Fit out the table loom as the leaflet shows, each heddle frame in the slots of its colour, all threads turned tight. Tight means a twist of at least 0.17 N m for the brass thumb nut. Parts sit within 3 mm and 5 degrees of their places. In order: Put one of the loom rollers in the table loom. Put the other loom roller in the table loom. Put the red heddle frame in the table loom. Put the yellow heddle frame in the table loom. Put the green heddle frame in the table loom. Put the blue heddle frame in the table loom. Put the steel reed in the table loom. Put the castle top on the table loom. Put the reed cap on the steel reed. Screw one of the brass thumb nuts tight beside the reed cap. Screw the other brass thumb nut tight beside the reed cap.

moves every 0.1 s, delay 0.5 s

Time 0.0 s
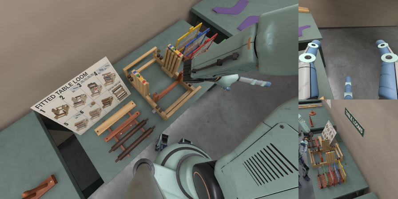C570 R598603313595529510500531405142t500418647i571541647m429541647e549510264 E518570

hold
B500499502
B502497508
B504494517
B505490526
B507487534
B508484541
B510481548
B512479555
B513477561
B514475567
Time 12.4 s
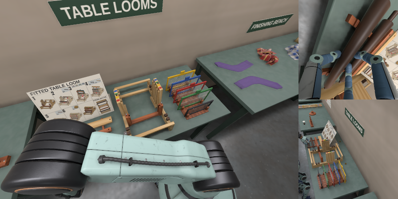C554 R415685281478582553469443576034t500471647i520513646m480513645e461554260 E469554

R517463535497501498500
R517463536497501498500
R516463536497500499500
R517463536498500499500
R517462536498500498500
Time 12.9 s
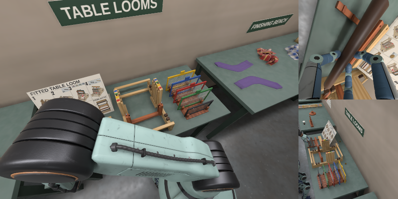C554 R417671287478583552469444577035t500471647i520512646m480512645e469542266 E469554

R517463536497500498500
R517463537497501499500
R517466538498501499500
R518468540498500498500
R519473543497500498500
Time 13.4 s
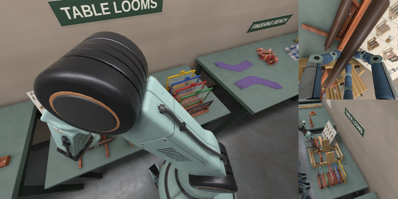C554 R426651307480586547468449580035t500470647i520512646m480512646e487525277 E469554

R520478545497500498500
R521484546497500498500
R522489547496500498500
R522492549496500498500
R522495549497499498500
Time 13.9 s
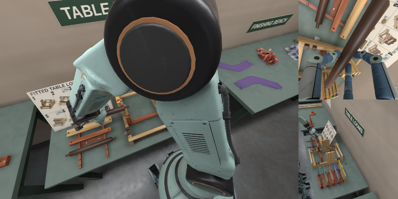C554 R436632327482589542467454583035t500470647i520512646m480512646e506515283 E469554

R522499549497499498500
R523501549497500498500
R523505549497500498500
R522510548497500498500
R520519544497500499500
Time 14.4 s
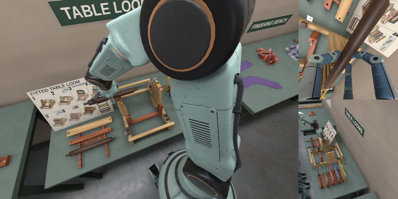C554 R447624353485592536466462586035t500470647i520512646m480512646e513514290 E469554

R518528539498500499500
R514538532499500499500
R510545524499500499500
R508550517
R506551513500500500500
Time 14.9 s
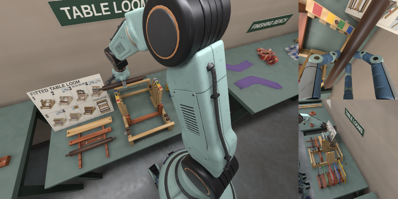C554 R460626379488595529464469588035t500470647i520512646m480512646e513520303 E469554

R505549510500500500500
R505544509499500500500
R504534508
R502524505
R501511502
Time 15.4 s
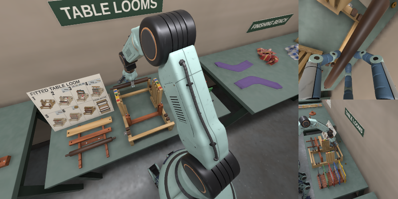C554 R467648395490596525464473589035t500470647i520512646m480512646e509534320 E469554

hold
R500500500
hold
R500500500500500499500
R502501499
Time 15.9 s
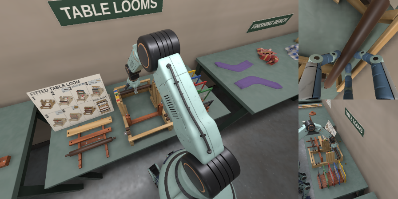C554 R469669400490597524464474590035t500470647i520512646m480512646e506547330 E469554

R503502498500501500500
R503505498
R501508500
R500510500
R500510500
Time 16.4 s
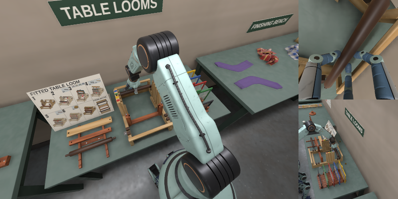C554 R469670400490597524464474589035t500470647i520512646m480512646e506548330 E469554

R500510500
R500509500
R500505500
hold
hold
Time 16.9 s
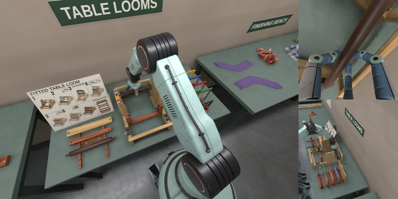C554 R470673399490597524465474590035t500470647i520512646m480512646e505550331 E469554

Rt500506498i500497499
R500500500t500502500i500499500m500499500
Rt500499500i501501500m499501500
Rt500497500i503502500m497502500
Rt500495500i505502500m495503500
Rt500494499i509504500m491504500
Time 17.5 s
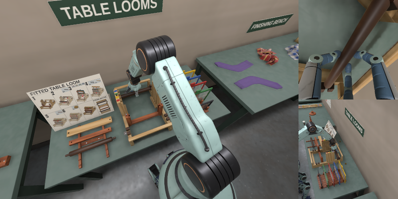C554 R470677399490597524465474590035t500470647i520512646m480512646e505552333 E469554

Rt500498500i507503501
Rt500501500
hold
Ri501501500
Rm500500501
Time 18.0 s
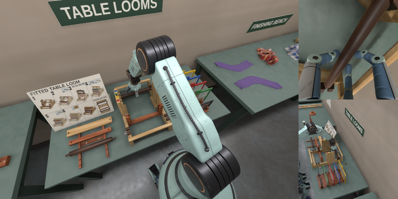C554 R470677399490597524464474590043t500466647i523514646m477514646e505552333 E469554

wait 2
R501487496
R501473492
R497461485501500500500
R492456479501500501500
R488453476502500501500
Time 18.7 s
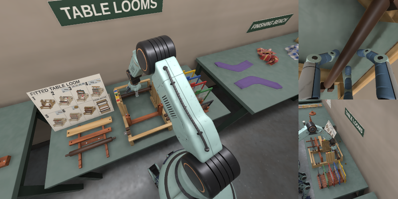C554 R470677399490597524464474590052t500466647i530517647m470517647e505552333 E469554

R487453475
R486453473502500500500
R485454472502500501500
R484456469502500501500
R483460467502500501500
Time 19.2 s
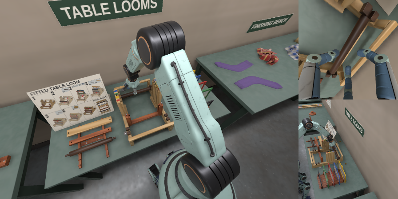C554 R468659392489596526465472589052t500466647i530517647m471517647e507540325 E469554

R480467463502500501500
R478474458503500501500t500499500m499500500
R476484454504500501500
R474493452503500502500
R475506453503500502500
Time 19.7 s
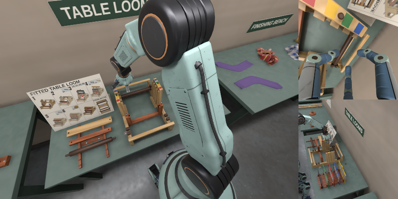C554 R460634376488594530465467588052t500466647i530517647m471517647e511523306 E469554

R475516454503500502500i501501500m500501500
R476523456503500502500
R477527456503500501500
R478530457503500501500
R478530458503500502500t500499500m499500500
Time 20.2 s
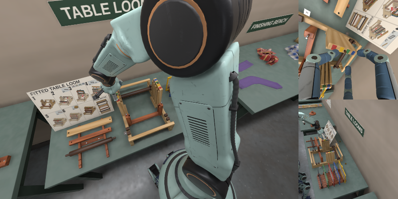C554 R447625353485592537466460585053t500465647i530517647m470517647e513514291 E469554

R478530459503500502500
R479530459503500502500
R478531458503500502500
R478531458503500502500i501500500
R478531459503500502500
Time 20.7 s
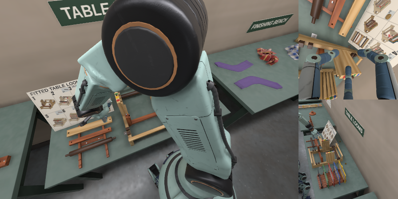C554 R435638329484589543467454582054t500465647i530518647m470518647e503517286 E469554

R479530460503500502500
R480528461503499502500
R482526464503499501500
R485521472502500501500
R490514481501500501500
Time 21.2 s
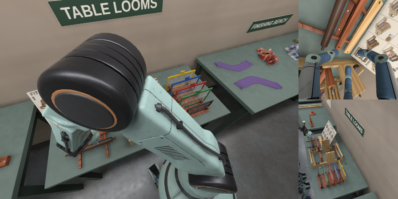C554 R423655306481585549468448579055t500464647i531518647m469518647e485527278 E469554

R495507490
hold
hold
hold
R498510507
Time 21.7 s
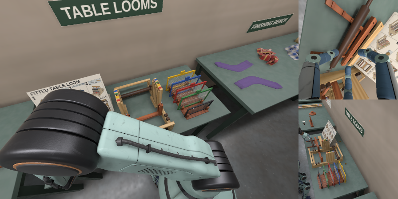C554 R413668288479582553469443576055t500464647i531518647m469518647e470541266 E469554

R496520513
R493527517
R492529520
R494525517
R496518512
R498510506
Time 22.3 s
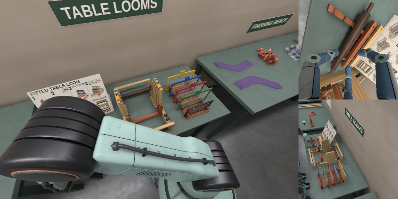C554 R412671287479582553469443576055t500464647i531518647m469518647e467544265 E469554

hold
hold
Rt500505500i495497500m505497500
Ri491495500
Rt500505500i494497500m505497500
